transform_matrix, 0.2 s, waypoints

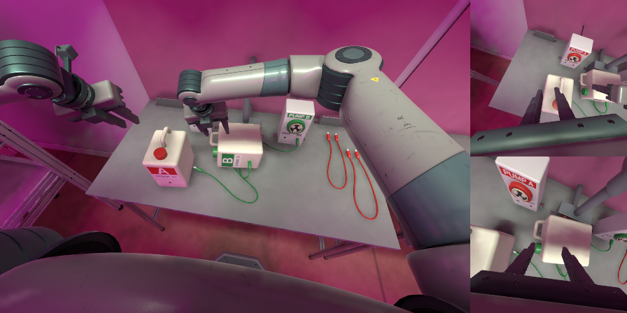R 579 157 211, 33 -8 -94, 19 -97 15, 70. L 463 394 337, 46 5 -89, 41 -89 17, 31. Base. Camera 121 4 729, 56 10 -82, 17 -99 -1
right matrix: 0.924 0.189 0.332 0.579 0.226 -0.971 -0.077 0.157 0.307 0.146 -0.940 0.211; gripper: 0.070
left matrix: 0.784 0.415 0.462 0.463 0.444 -0.895 0.050 0.394 0.434 0.165 -0.885 0.337; gripper: 0.031
base: 0.000 0.000 0.000

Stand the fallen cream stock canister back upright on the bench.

right matrix: 0.925 0.190 0.329 0.583 0.229 -0.970 -0.085 0.167 0.303 0.154 -0.941 0.207
left matrix: 0.786 0.417 0.455 0.468 0.450 -0.892 0.040 0.405 0.423 0.174 -0.889 0.331
base: 0.025 0.059 0.003
